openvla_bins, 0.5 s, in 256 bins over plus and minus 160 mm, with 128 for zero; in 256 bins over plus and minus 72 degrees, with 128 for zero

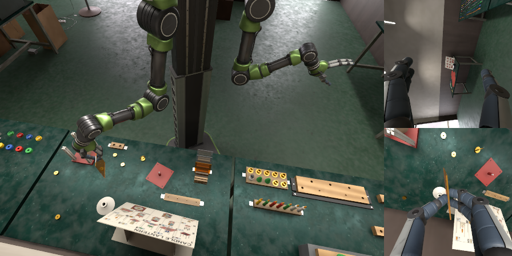R -465 143 952, 4 59 81, 97 -22 12, 0, tips 0 -7 145, 12 8 146, -12 8 146. L 784 -291 1051, 98 20 6, -17 55 82, 126, tips 0 75 145, 12 -74 147, -12 -74 147. Base. Camera 1176, 3 -58 -81

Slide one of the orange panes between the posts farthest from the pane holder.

33 70 145 129 141 142 1 128 128 128 128 128 128 128 128 128 128 128 128 128 128 128 255 128 128 128 128 128 128 128 128 128 128 128 128
